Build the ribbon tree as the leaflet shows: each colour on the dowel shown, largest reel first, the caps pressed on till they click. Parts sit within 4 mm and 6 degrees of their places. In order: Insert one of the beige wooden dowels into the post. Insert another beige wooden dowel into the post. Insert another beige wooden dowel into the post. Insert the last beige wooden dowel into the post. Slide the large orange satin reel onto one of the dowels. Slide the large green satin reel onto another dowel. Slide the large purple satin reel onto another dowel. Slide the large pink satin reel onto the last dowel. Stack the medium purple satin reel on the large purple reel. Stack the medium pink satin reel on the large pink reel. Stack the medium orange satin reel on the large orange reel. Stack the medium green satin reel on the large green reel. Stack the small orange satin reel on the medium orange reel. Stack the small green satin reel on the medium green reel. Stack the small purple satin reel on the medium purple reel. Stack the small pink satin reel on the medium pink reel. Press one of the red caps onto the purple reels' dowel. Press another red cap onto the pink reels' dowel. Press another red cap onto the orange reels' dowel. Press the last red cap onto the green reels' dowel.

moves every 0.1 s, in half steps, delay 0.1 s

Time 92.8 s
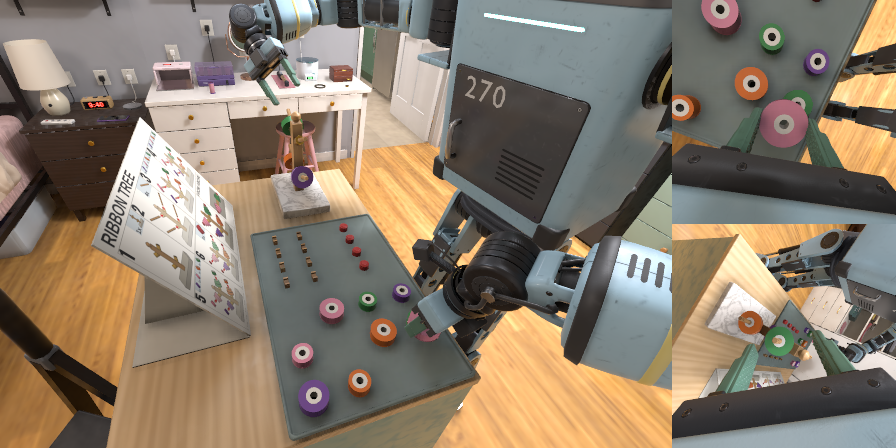C539 R469571474555568452574434491072e512523523 L538617336483591537586495551055e608549270

L441448592535498508500e453516517
L441450592537498508500e455522521
L443452594537496508500e456526525
L441454596537496508500e454530531
L442456596537496508500
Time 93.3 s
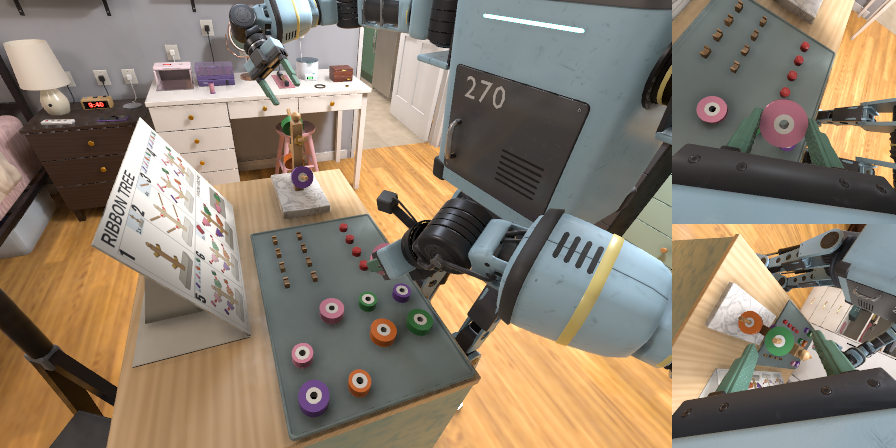C539 R469570474555568452574434491072e512523523 L523603361476573565585483550055e595555277

L442458596537494508500
L442460596537492510500
L442460596537492510500
L443462594534492511500e457542556
L441462594534492511500e460544563
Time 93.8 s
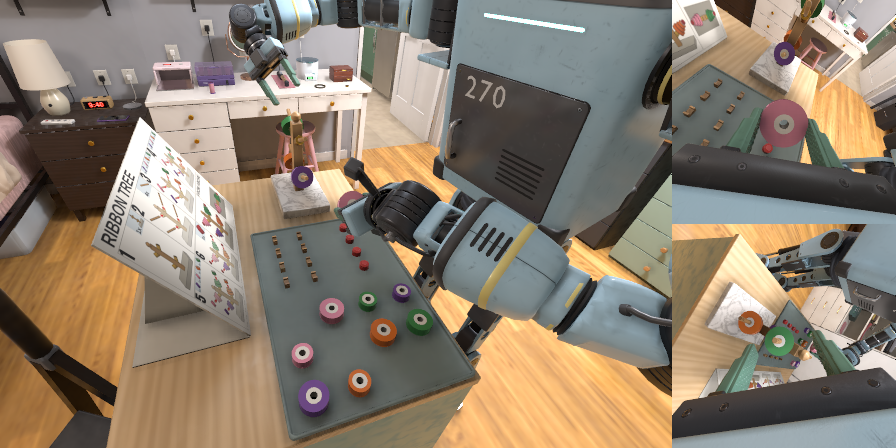C539 R469570474555568452574434491072e512523523 L507592387467545583584474547055e583566290

L441464594536492512500e464550574
L444464590532492511500
L447470585527492510500
L459476569517496508500
L471484549507498504500
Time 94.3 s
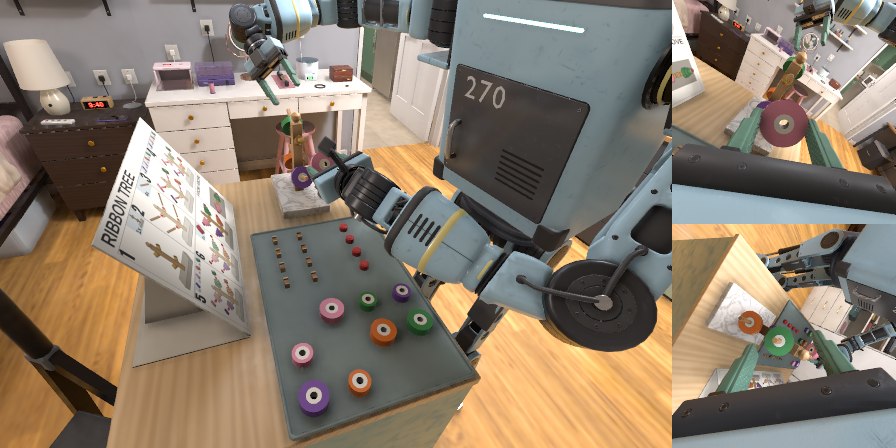C539 R469570474555568452574434491072e512523523 L493583410460518590584468544055e574577311

L482492525
hold
hold
L502500500502500500500
hold
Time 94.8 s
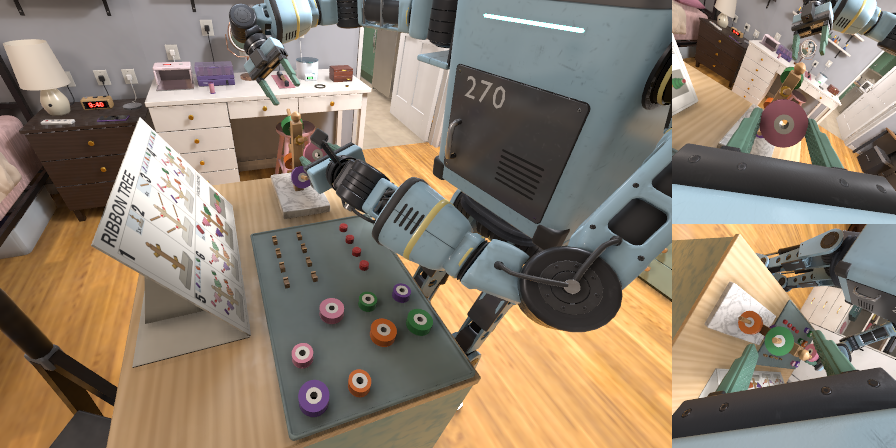C539 R469570474555568452574434491072e512523523 L491582413459517590584468544055e572577314

L497496503500500500500
L490484510
L482474517
L477472522
L479474522
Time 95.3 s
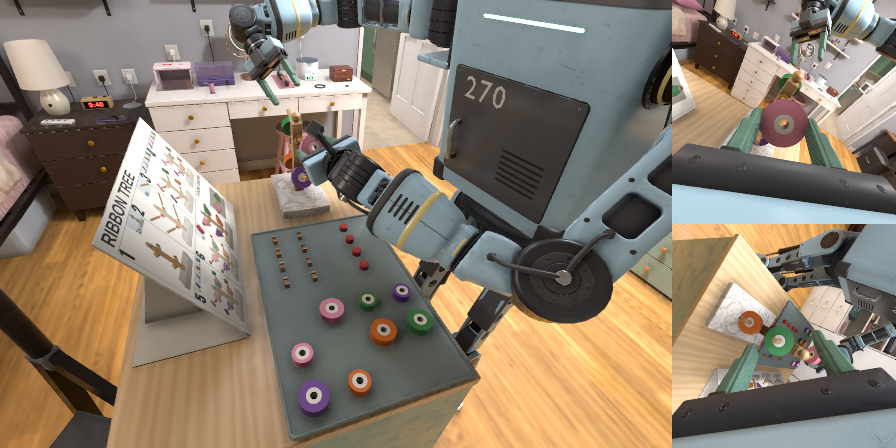C539 R469570474555568452574434491072e512523523 L488577417459517590584468544055e568574316

L486484517
L491496514
L494502511
L496504511
L496506511
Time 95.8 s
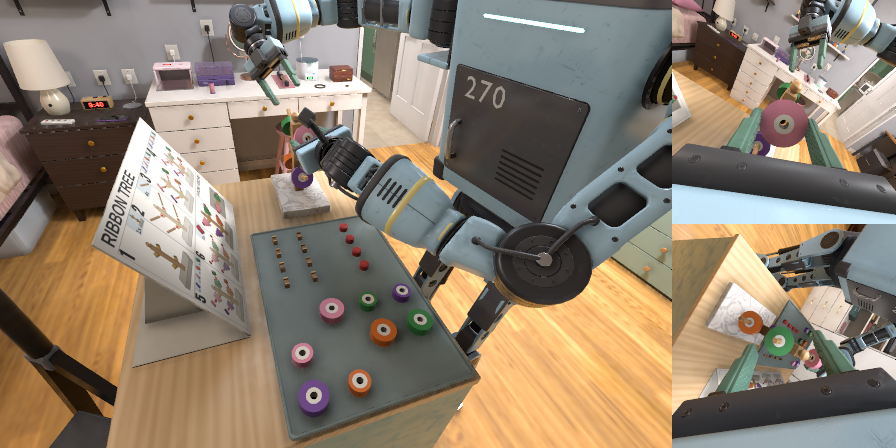C539 R469570474555568452574434491072e512523523 L485575421459517590584468544055e565573320

L496506509
L499502506
hold
hold
L495508515
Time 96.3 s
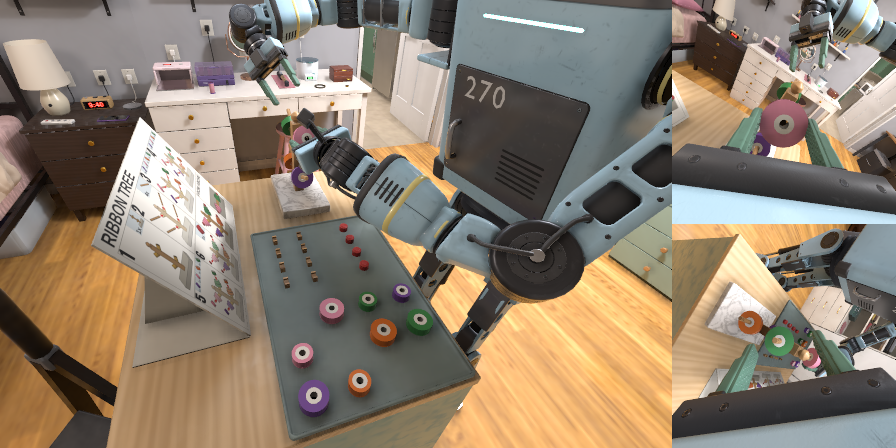C539 R469570474555568452574434491072e512523523 L485576422459517590584468544055e564573321

L489516530
L487522540
L485522542498498500500
L485520540
L489518532
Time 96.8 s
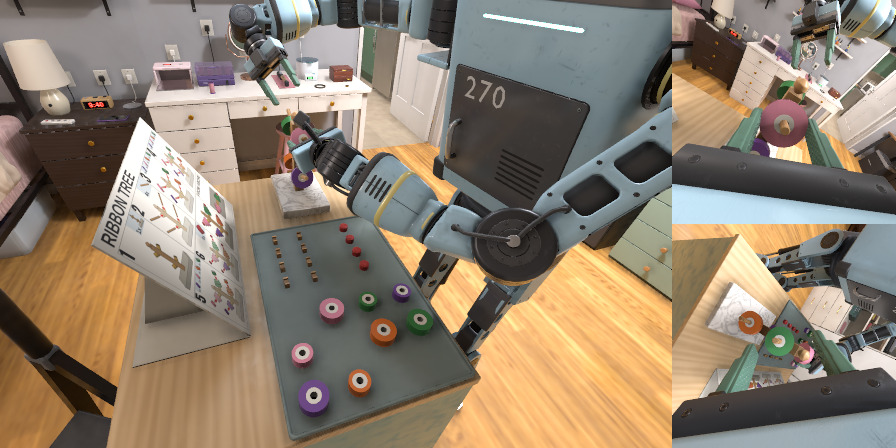C539 R469570474555568452574434491072e512523523 L481581432459518590584468545055e562574332

L493512521
L496506511500500500517
hold
hold
hold
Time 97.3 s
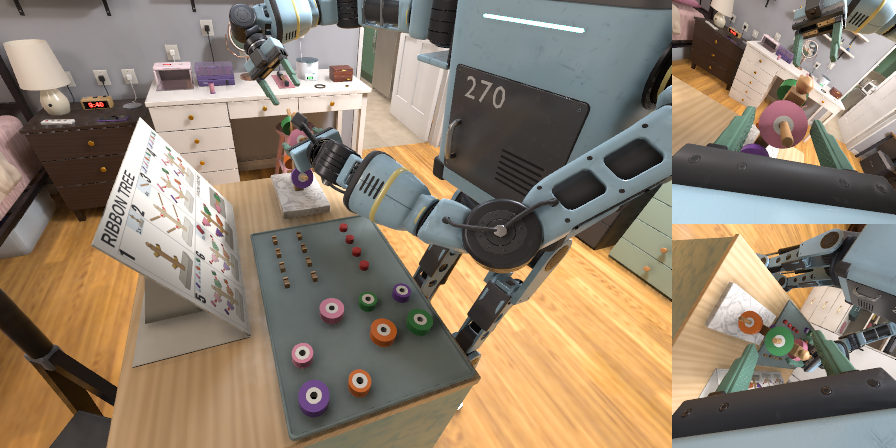C539 R469570474555568452574434491072e512523523 L480583435459518590584468545072e561575336

L501498496e498494491
L507492475e501490467
L513486448496502499500e504488442
L522490419488506497500e509480420
L525498401481510494491
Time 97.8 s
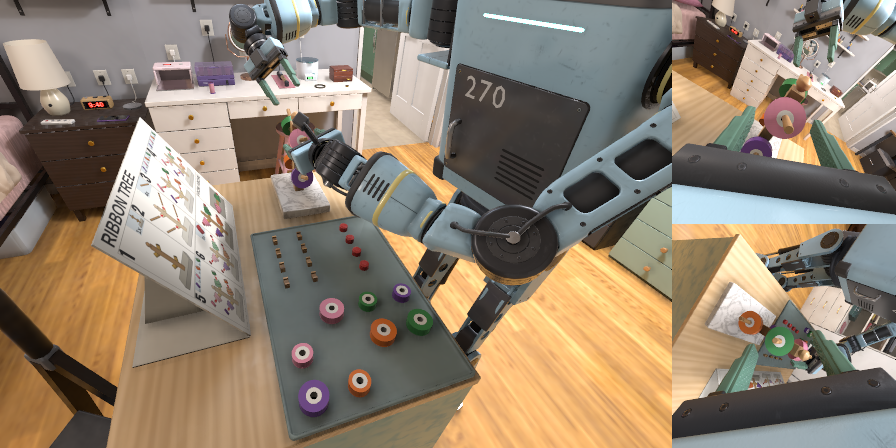C539 R469571474555568452574433491072e512523523 L483581425461521589584469545072e562572324

L526506391475512493500
L522518390473512490500
L518526389471512492500
L518530389471510492500
L516532389469508491500e517460440
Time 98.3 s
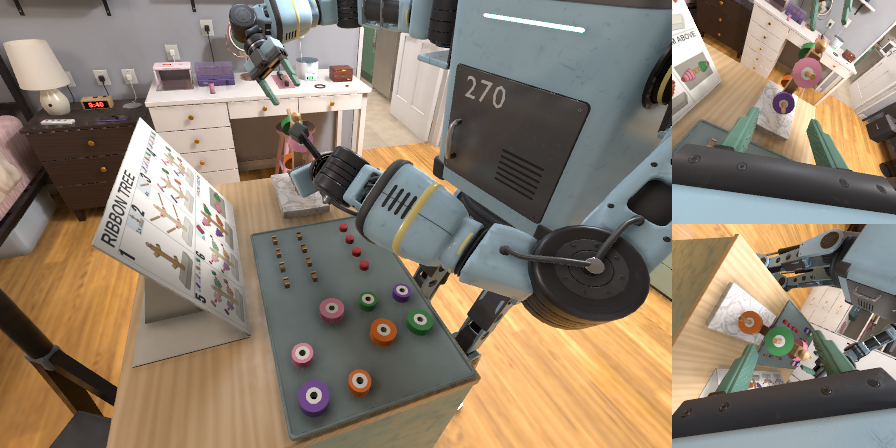C539 R469570474555568452574434491072e512523523 L488586395471546584586474544063e567563304

L514536388469508493500e515460448
L512536388469508493500e516464456
L512538388469506493500e516466463
L510538388467504493500
L508538387467504493500
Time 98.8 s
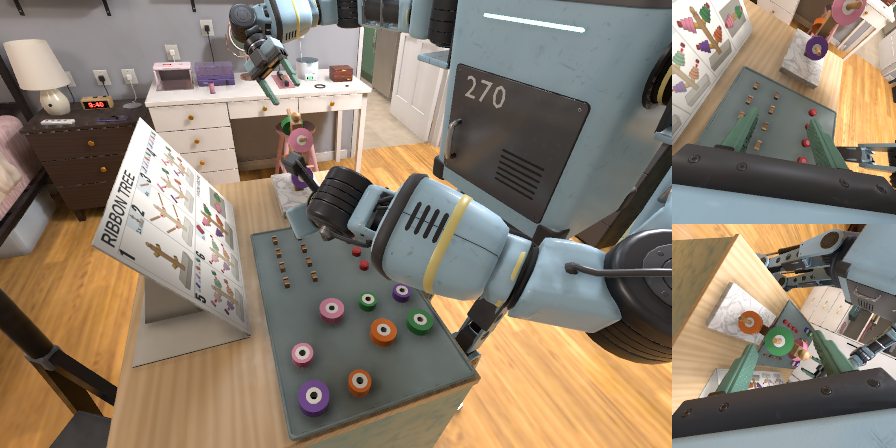C539 R469570474555568452574434491072e512523523 L492596365479570568587483545063e572553292

L508540387467502493500
L506540385464500494500
L508540385464500494500
L508538387465500492500e506472483
L508538385465498492500e503472484
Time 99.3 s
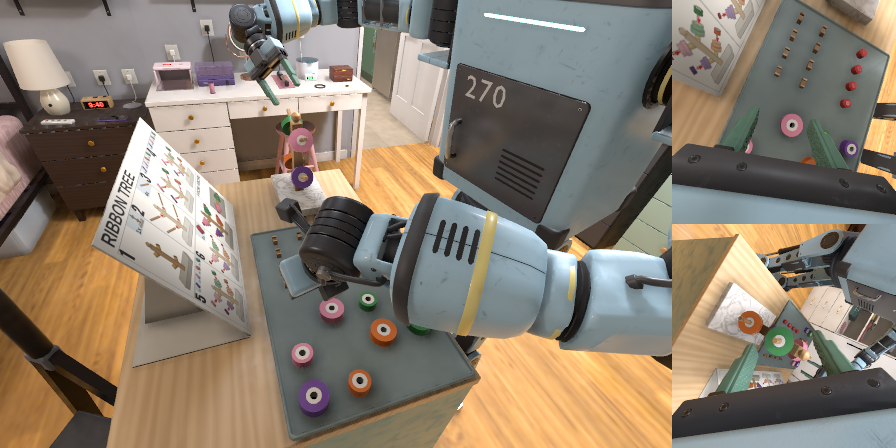C539 R469570474555568452574434491072e512523523 L494607334484589543587492549063e575547286

L506536385465496492500
L507534391469496493500
L507532401475496495500
L507526422484498497500
L503518447
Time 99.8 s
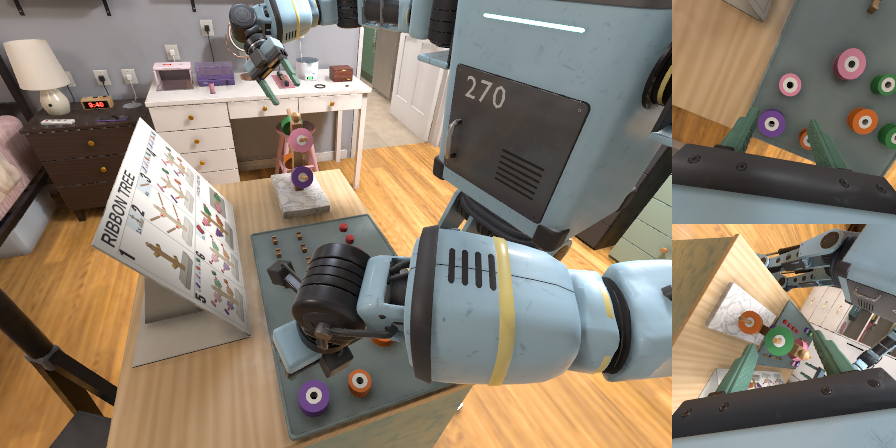C539 R469570474555568452574434491072e512523523 L495615307488597519585500552063e576544284

L502508474
hold
L500500500
hold
L500504502
L499522504
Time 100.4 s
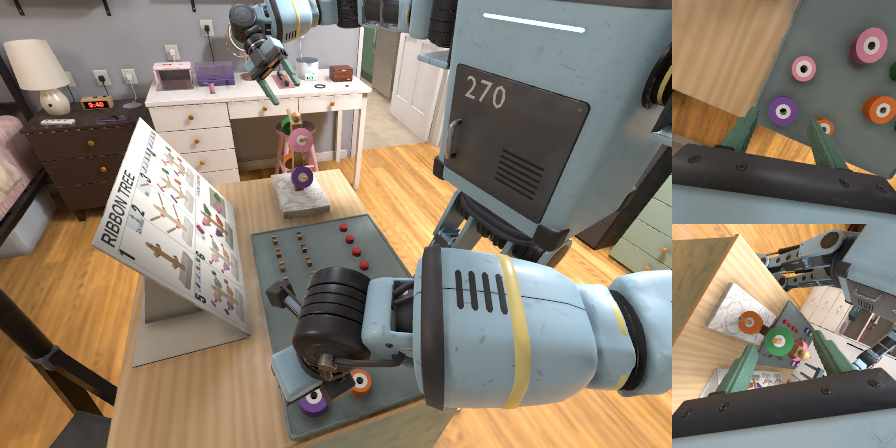C539 R469570474555568452574434491072e512523523 L495617303488597519585501552063e576545283

L497542503
L497552503
L498550502e491518514
L500538500
L500522500
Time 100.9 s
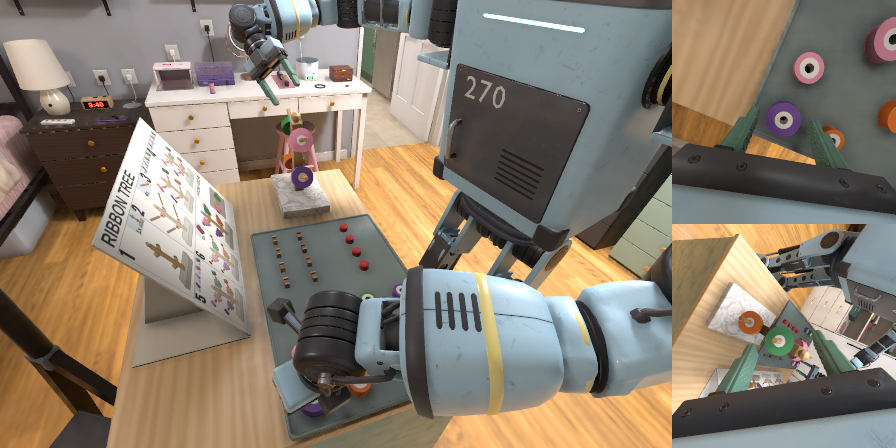C539 R469571474555568452574434491072e512523523 L495628304488597519585500552063e574550287

L500510500
L500504500498498500500
hold
L500500500500500500460
L500500500500500500460
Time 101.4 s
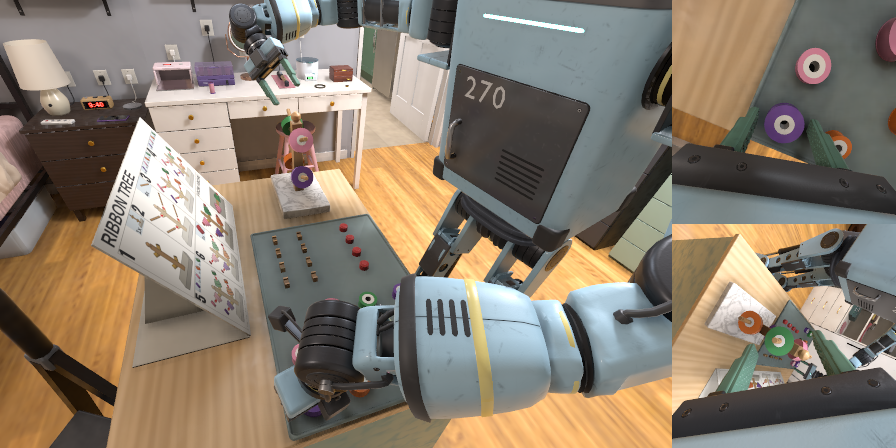C539 R469570474555568452574434491072e512523523 L495630304488598518585501553063e574551288

L500500500500500500460
L500500500500500500460
L500498502500500500490
L499484506500500500490
L499468512502500500490
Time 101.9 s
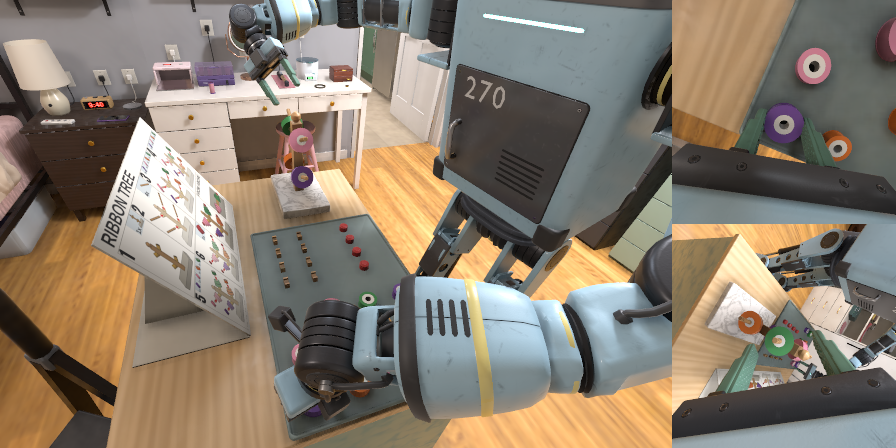C539 R469570474555568452574434491072e512523523 L495630305488598518585501553045e574550287

L502458539506500501500
L501456570514498503500
L498454594523496505500
L498456604531496507500e509502496
L499460610535496508500
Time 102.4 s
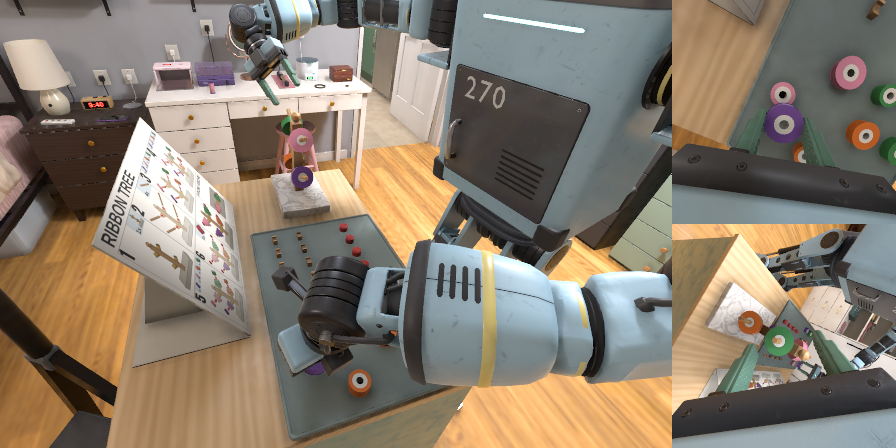C539 R469570474555568452574434491072e512523523 L495618321485594530584496554045e576549285

L496464612535494508500
L496472616537494508500
L495474618537494508500
L495480618537494508500e498534520
L495482618537494508500
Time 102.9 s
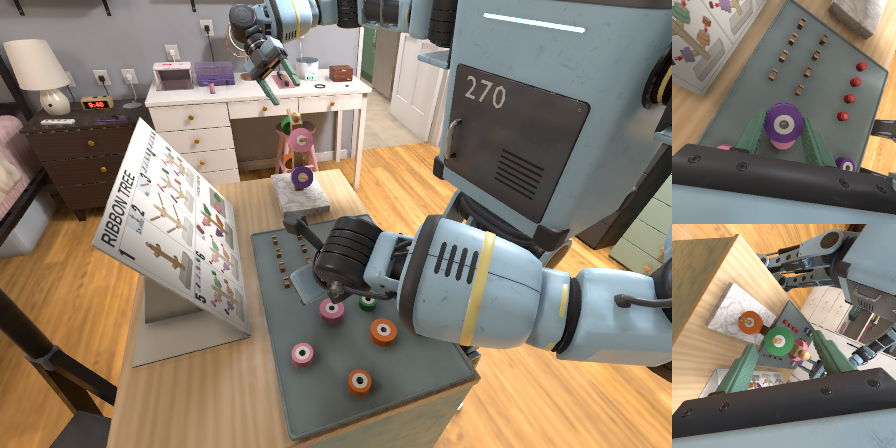C539 R469570474555568452574434491072e512523523 L494609352476578558582484555045e576556289

L494486613537494508500
L492488613537494508500
L492492613537492508500
L492494611537492508500
L493496609537492508500e501558562
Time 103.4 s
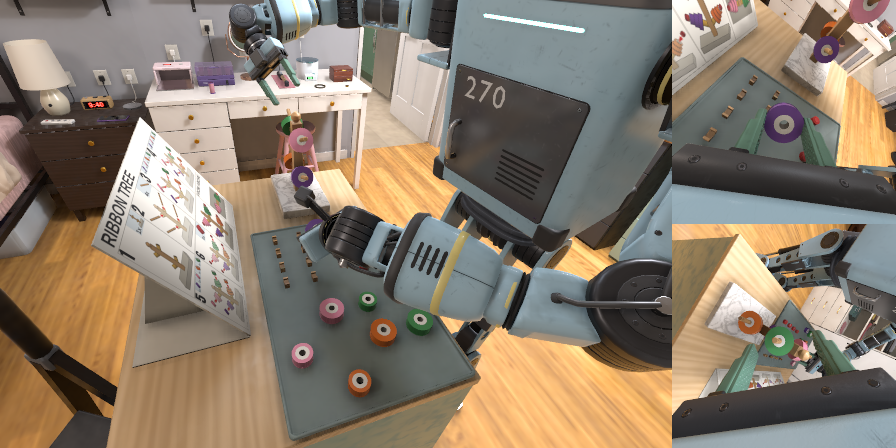C539 R469570474555568452574434491072e512523523 L492606383468552579580470552045e576571301

L493498607536492506500
L492498603532492505500
L494500595525494505500
L497500573515496505500
L497502551506498501500
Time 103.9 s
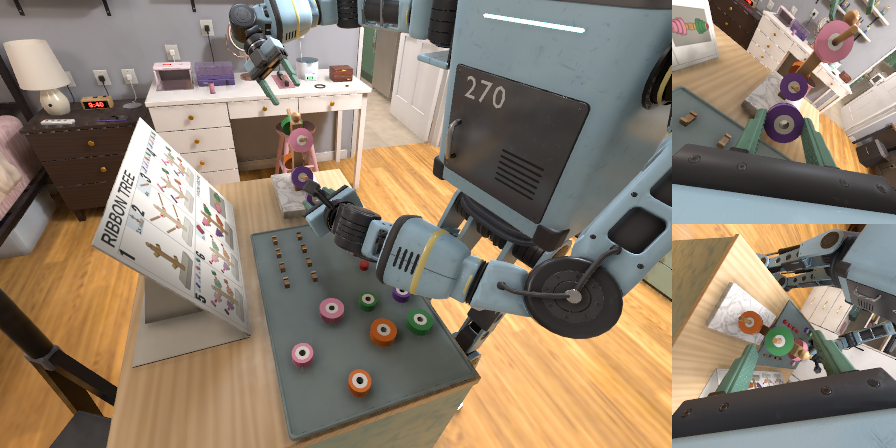C539 R469570474555568452574434491072e512523523 L491606410461526588579460547045e576584320

L497500524
L500500508500500500500
hold
hold
L492492507
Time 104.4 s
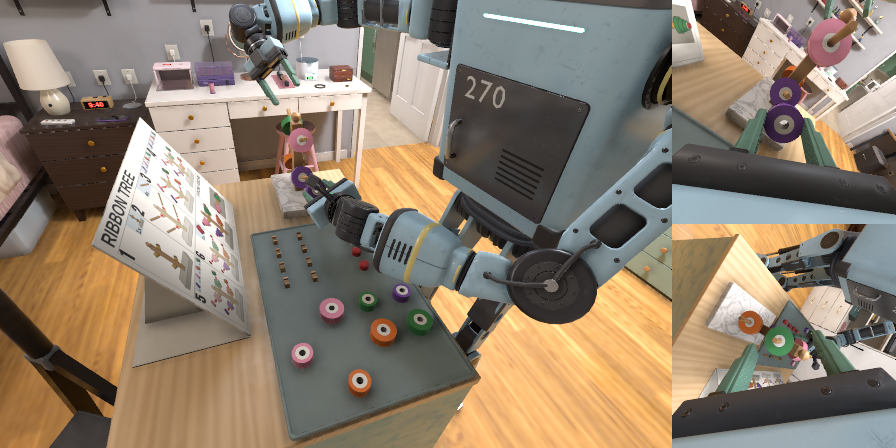C539 R469570474555568452574434491072e512523523 L490606415460525588579460547045e575584322

L483482513
L480478516500498500500
L482480519
L486488517
L489496514
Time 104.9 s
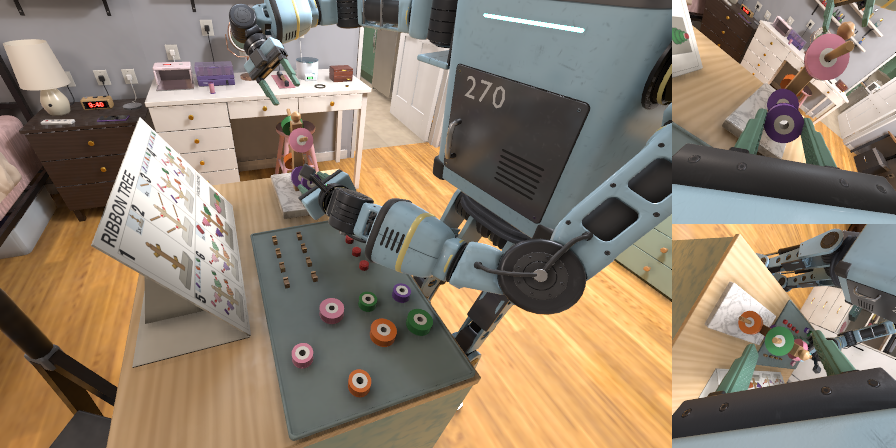C539 R469570474555568452574434491072e512523523 L486601418459524588578460547045e571581325

L494504511
L496506511
L497504512
L496504509
L497504505
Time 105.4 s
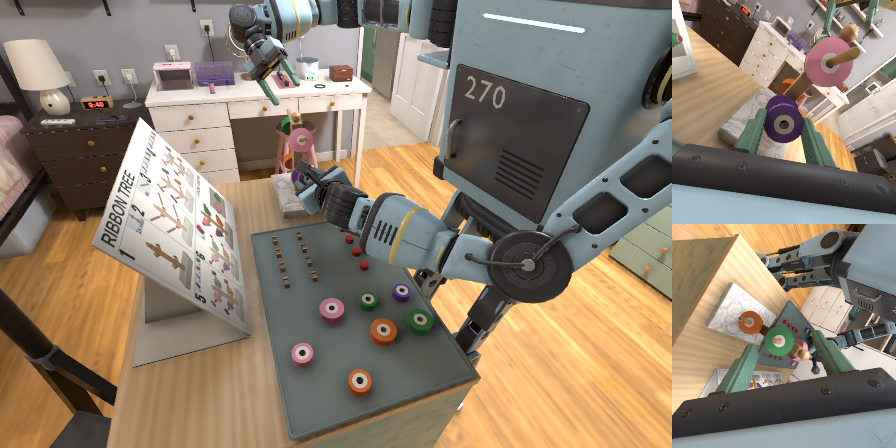C539 R469570474555568452574434491072e512523523 L485602422459524588578460547045e570581329

hold
hold
hold
L494508517
L489516532
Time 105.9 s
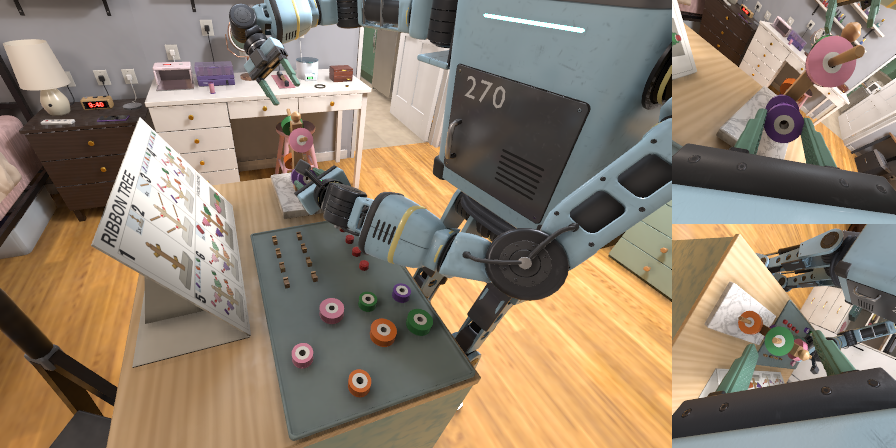C539 R469570474555568452574434491072e512523523 L484603423459524588578460547045e569582331

L487520540
L488520536
L492514527
L495506513500498500518
L497502503
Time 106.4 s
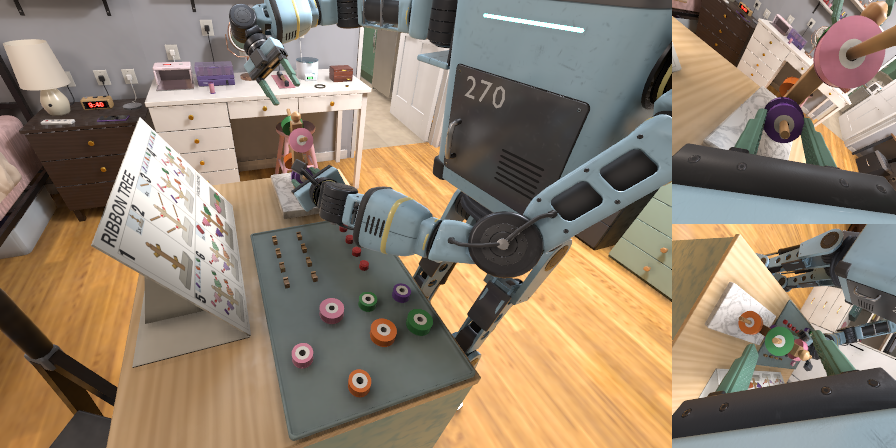C539 R469570474555568452574434491072e512523523 L481607431459524588578459548049e568582341

L500502502500500500500
hold
L501498496
L507492477498502500500e499494465
L514486452494504501500e499488436
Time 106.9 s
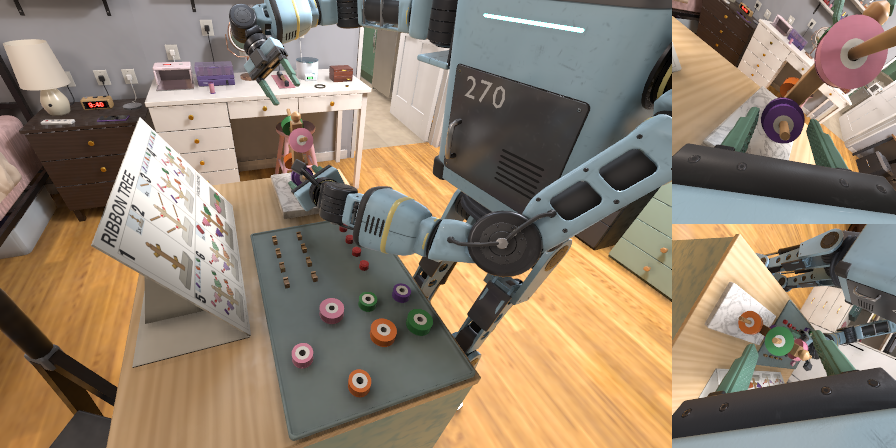C539 R469571474555568452574434491072e512523523 L482607430460525588578459547063e567582338

L520490425484506501500
L526496407475510501500
L528506400469512500500
L526512397467514499500
L527516395467512499500
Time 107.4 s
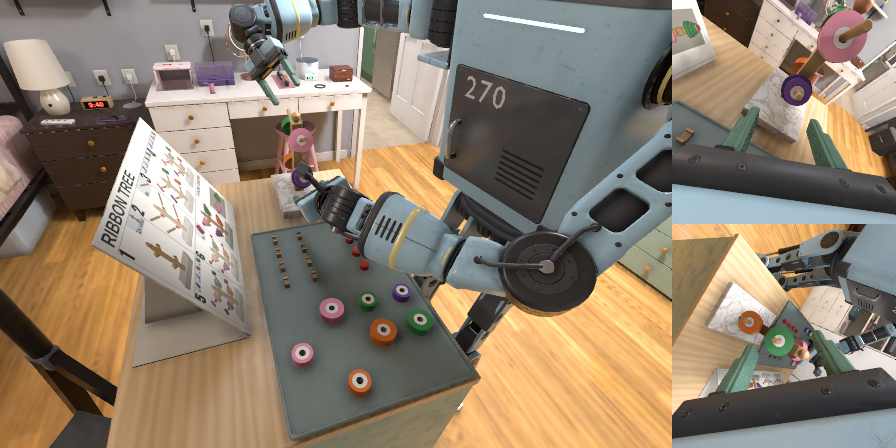C539 R469570474555568452574434491072e512523523 L488606406466544583583471549063e568573314

L527520395465510499500e512452425
L527522395465508499500e511450431
L525520393464506498500
L525520393464504496500
L523516392464502496500
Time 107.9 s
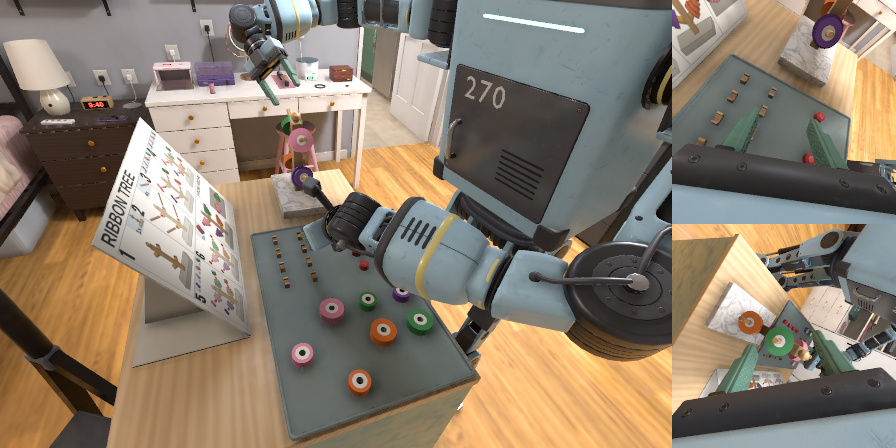C539 R469570474555568452574434491072e512523523 L495612377471569566585487551063e572561295

L523518394464500496500
L522516396464500494500e517456461
L521514402469498493500e516458465
L517510410473498494500
L513508429482498496500
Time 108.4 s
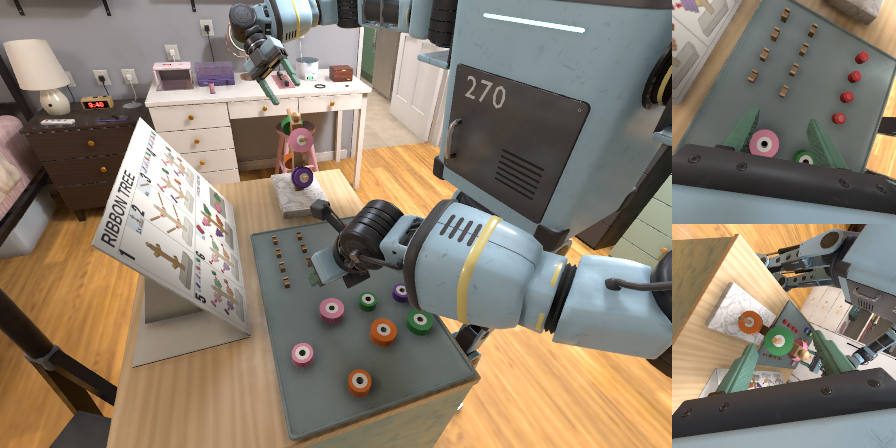C539 R469570474555568452574434491072e512523523 L501616350474587542584499554063e578551285

L507502450492500498500
L505502475
hold
hold
hold
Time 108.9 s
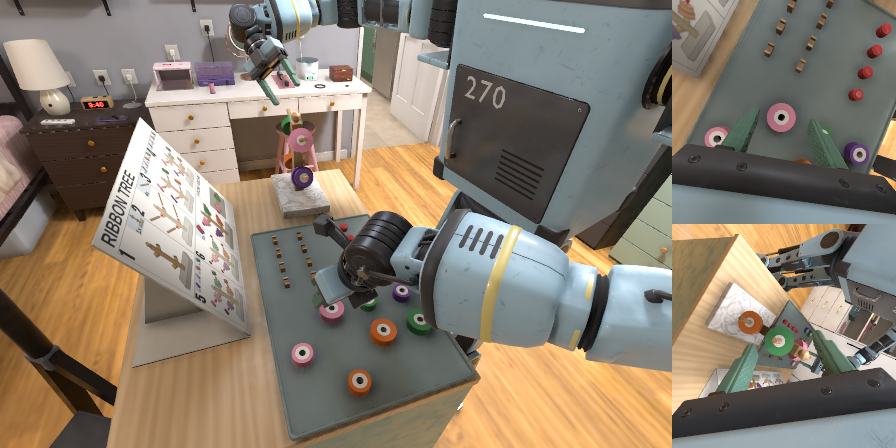C539 R469570474555568452574434491072e512523523 L502616343475589539584500554063e580550283

hold
L497522503
L495542505
L497552505
L497548503
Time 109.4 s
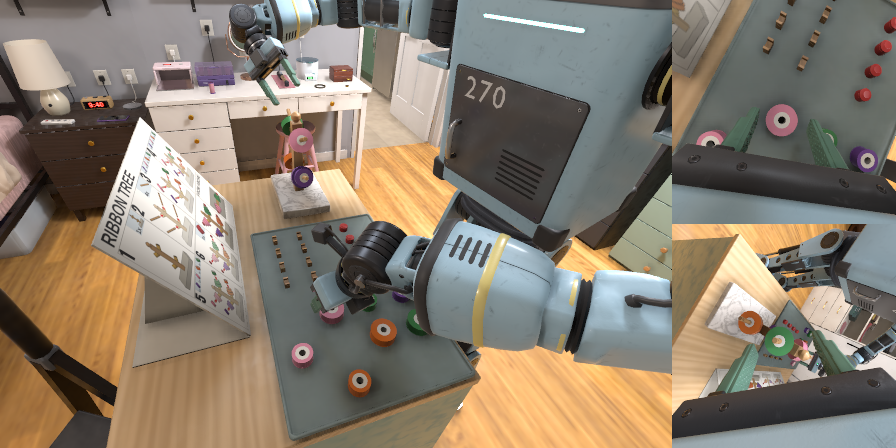C539 R469570474555568452574434491072e512523523 L501623344475589539584500554063e579554285

L497538503e496512511
L500524502
L498510498
hold
L500500500
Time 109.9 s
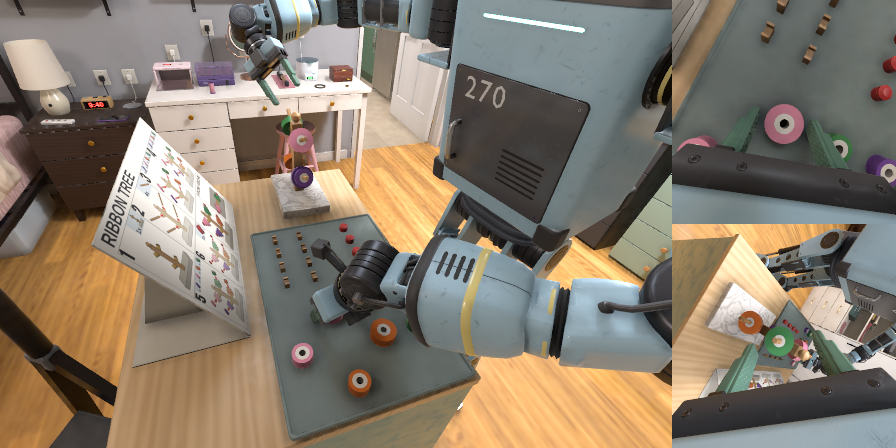C539 R469570474555568452574434491072e512523523 L501629345475589539584500554063e578556287

L500500500500500502460
L500500500500500500460
L500500500500500500460
L500498500500500500460
L500498500500500500490
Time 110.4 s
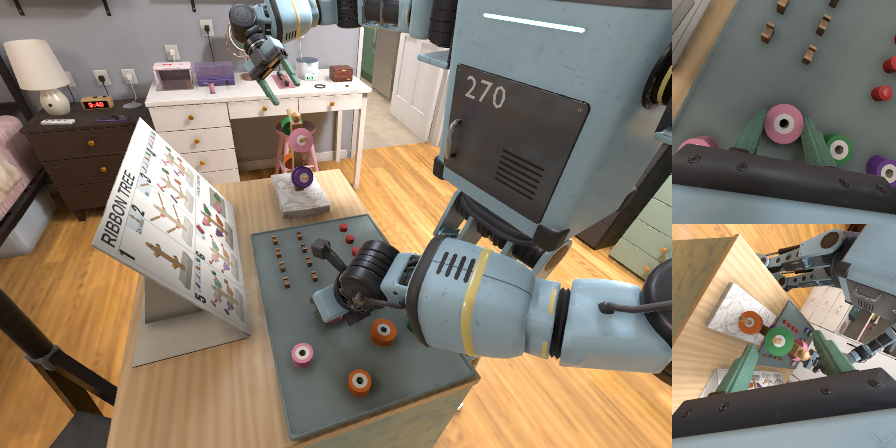C539 R469570474555568452574434491072e512523523 L501629345475588539584500554045e579556287

L500484502500500500490
L498470510500500500490
L493462533506498501500
L489462559514498503500
L487458577523498507500
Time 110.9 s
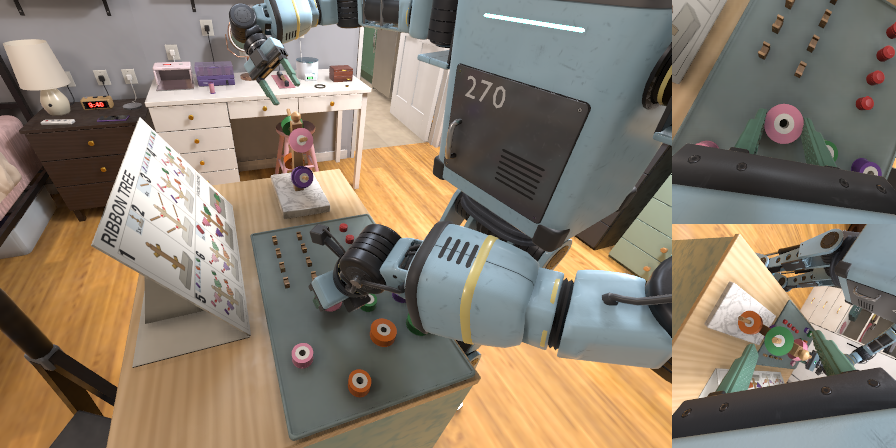C539 R469570474555568452574434491072e512523523 L500622351473586543584499555045e577555287

L484452583531498509500e496512511
L485452581535498510500e497516512
L484452576534498511500e501522515
L488456575534498511500e502530517
L486456573534498513500e502532519
